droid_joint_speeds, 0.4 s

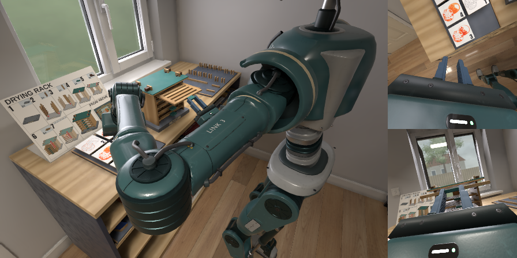R joints 26 12 -81 85 87 84 108, 458 -1 184, 88 -3 48, -3 -100 -2, 31. L joints 103 93 -106 125 -106 67 5, 404 398 228, 42 0 -91, -46 -87 -21, 24. Torso joints 478. Base. Camera -99 638 654, 52 -60 -60, -76 -64 -2

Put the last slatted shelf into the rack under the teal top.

[0.03, 0.02, 0.02, -0.02, 0.03, -0.05, 0.07, 1.00, 0.00, 0.00, 0.00, 0.00, 0.00, 0.00, 0.00, 0.78, 0.000, 0.000, 0.000, 0.000]
